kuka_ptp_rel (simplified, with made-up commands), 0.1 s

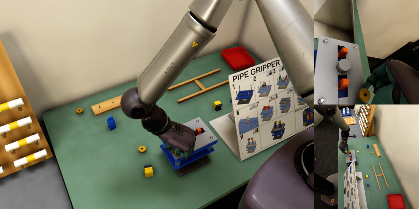R joints 3 62 38 103 135 -73 15, 374 99 125, 0 1 -100, -69 -72 -1, 12, tips 16 28 124, 16 65 125, 6 44 73, -10 40 66, -21 39 59. Torso joints 826. Camera 64 433 807, 53 -43 -73, -63 -78 0

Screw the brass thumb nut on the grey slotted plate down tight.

PTP_REL {A1 -1.34, A2 -1.03, A3 -0.17, A4 3.06, A5 -5.61, A6 1.32, A7 -3.14}
GRIP(14.4)
SET_thumb({thumb_x -0.7, thumb_y -8.2, thumb_z 1.1})
SET_index({index_x -0.7, index_y 7.6, index_z 2.0})
SET_middle({middle_x 0.8, middle_y 0.0, middle_z 1.7})
SET_ring({ring_x 0.0, ring_y -0.1, ring_z 1.9})
SET_little({little_x 0.5, little_y 0.0, little_z 1.7})
